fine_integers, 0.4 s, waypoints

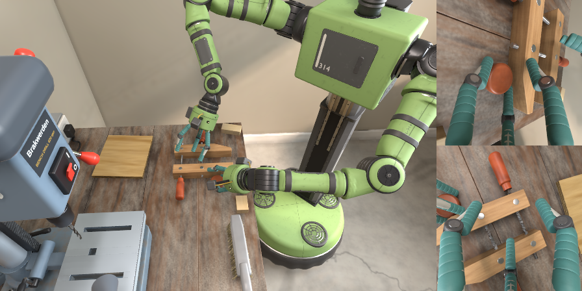R 519 -242 86, 64 8 -77, 67 -55 50, 78. L 508 -144 27, 3 -77 -64, 2 -64 77, 51. Camera 893 219 760, -50 -45 -74, -67 74 0
51919,-24205,8596,23918,13268,9168,7812,50822,-14384,2732,22637,374,201,5143

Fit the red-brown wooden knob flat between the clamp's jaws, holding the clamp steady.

52618,-24265,7304,24166,13569,9068,7811,50409,-14001,4332,22626,870,434,1152
